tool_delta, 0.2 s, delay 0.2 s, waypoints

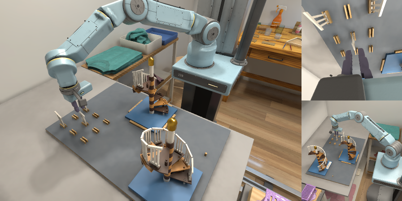R -297 453 505, 0 100 0, 57 0 82, 14. Base. Camera 566, -1 64 77, 100 1 0

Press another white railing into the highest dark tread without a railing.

R500500514500500500500
